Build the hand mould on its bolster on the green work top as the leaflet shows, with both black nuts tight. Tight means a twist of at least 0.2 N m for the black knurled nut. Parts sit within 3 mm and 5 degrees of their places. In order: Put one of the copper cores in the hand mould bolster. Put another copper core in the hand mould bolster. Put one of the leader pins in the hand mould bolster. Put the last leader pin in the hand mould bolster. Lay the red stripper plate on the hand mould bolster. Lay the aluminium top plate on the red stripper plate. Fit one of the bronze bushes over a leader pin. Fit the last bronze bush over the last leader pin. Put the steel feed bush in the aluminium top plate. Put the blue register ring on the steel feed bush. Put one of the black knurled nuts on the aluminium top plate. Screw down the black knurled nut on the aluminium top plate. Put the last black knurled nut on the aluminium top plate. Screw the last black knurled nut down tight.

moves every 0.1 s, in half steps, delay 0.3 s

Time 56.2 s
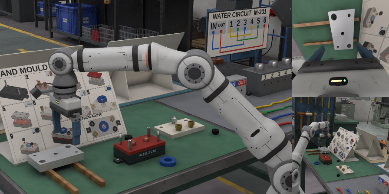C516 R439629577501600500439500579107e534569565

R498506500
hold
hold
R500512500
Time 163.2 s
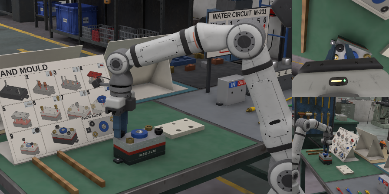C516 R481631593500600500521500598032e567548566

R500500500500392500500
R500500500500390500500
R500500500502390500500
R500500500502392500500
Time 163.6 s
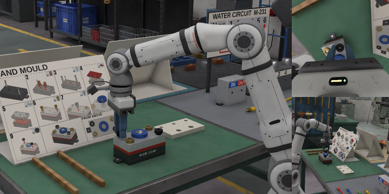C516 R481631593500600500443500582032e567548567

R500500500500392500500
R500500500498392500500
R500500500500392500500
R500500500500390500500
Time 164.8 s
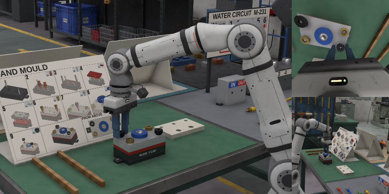C516 R481631593500600500444500417032e568548566

hold
hold
hold
R500500502500508498500
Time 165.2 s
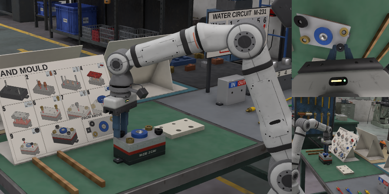C516 R481631593500600500444500417025e568548566

R500500502500546500500
R500500502500588500500
R500500502500606500500
R500500502500608500500
R500500502500610500500
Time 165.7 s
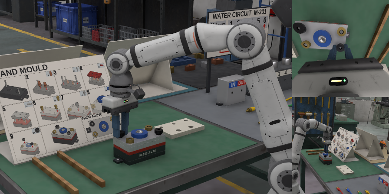C516 R481631593500600500420500441025e567548566

R500500502500610500500
R500500502500610500500
R500500502500610500500
R498500502500610500500
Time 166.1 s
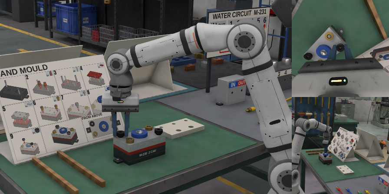C516 R481631593500600500402500518025e568548566

R498498502500610500500
R498498502500610500500
R498498502500610500500
R498498502500610500500
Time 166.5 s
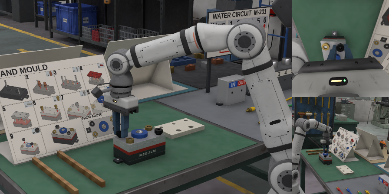C516 R481631593500600500446500584025e567548566

R498498502500610500500
R498498502500610500500
R498498502500610500500
R498498502500610502500
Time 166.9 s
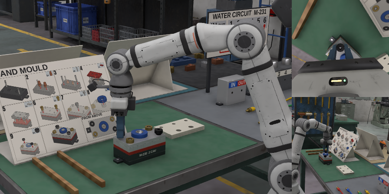C516 R481631593500600500515500599025e567548566

R498498502500610502500
R498498504500610500500
R498498504500610500500
R498498504502612500500
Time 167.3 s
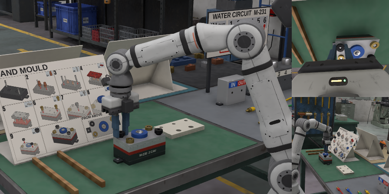C516 R481631593500600500583500556025e567548566

R500498504502612500500
R500498504502610500500
R500498504500610500500
R500498504500610500500
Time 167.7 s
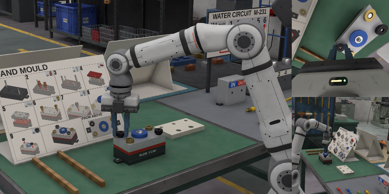C516 R481631593500600500594500467025e567548566

R500498504502610500500
R500498504502610500500
R500498502500602500500
R500498502500564500500
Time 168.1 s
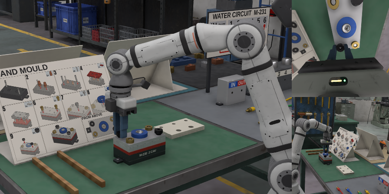C516 R481631593500600499550500413025e567548566

R500498502500524500500
hold
hold
R500498502500500500510
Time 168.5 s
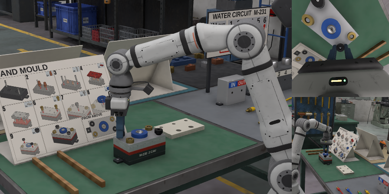C516 R481631593500600500492500400025e567548566

R500498502500500500507
hold
hold
R500498500500492500500
R500500500500454500500
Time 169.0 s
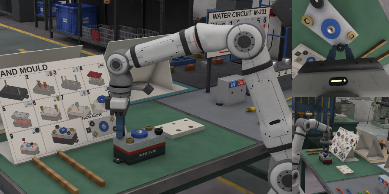C516 R481631593500600500492500400032e567548566

R500500500500414500500
R500500500500394500500
R502500500500392500500
R502500500500392500500
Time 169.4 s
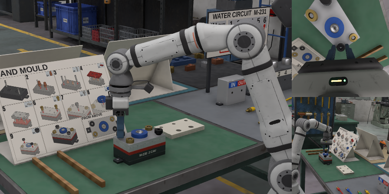C516 R481631593500600500525500403032e567548567

R500500500500390500500
R500500500500390500500
R500500500500392500500
R500498500500392500500
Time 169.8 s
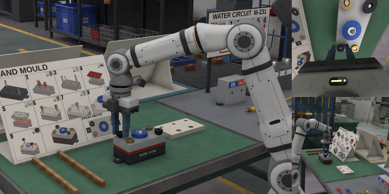C516 R481631593500600500588500453032e567548567

R500498500500390500500
R500500500500390500500
R500500500500392500500
R500500500500392500500
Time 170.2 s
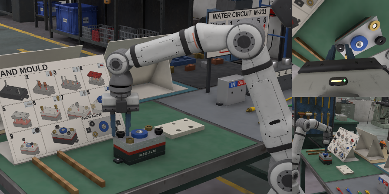C516 R481631593500600500597500523032e567548567

R500500500500392500500
R500500500500390500500
R500500500500390500500
R500500500500392500500
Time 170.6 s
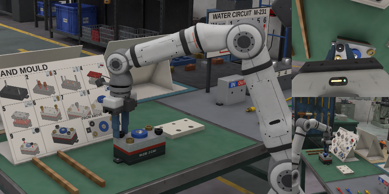C516 R481631593500600500550500587032e567548567

R500500500500392500500
R500500500500392500500
R500500500500390500500
R500500500500390500500
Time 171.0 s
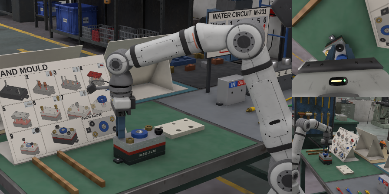C516 R481631593500600500461500592032e567548567

R500498500500392500500
R502498500500392500500
R502500498500390502500
R500500500500390502500
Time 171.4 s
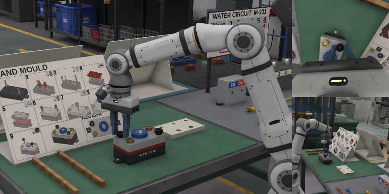C516 R481631593500600500406500534032e567548567

R500500500500392500500
R500500500500392500500
R500500500500398500500
R500500500500436500500
